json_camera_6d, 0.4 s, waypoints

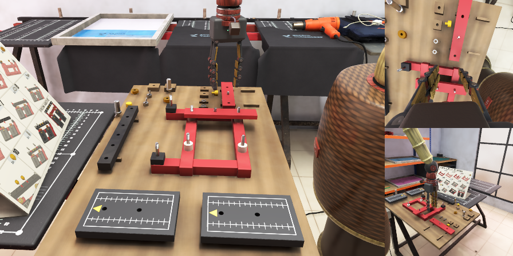R 96 -139 918, 1 87 49, 99 -8 13, 54. Camera 461, -1 -87 -50
{"arm": {"position": [0.096, -0.139, 0.918], "rotation": [-0.153, -0.487, 0.860, 0.988, -0.081, 0.130], "gripper": 0.054}}

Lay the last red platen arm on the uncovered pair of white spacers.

{"arm": {"position": [0.102, -0.153, 0.943], "rotation": [-0.824, -0.274, 0.496, 0.567, -0.414, 0.712], "gripper": 0.054}}
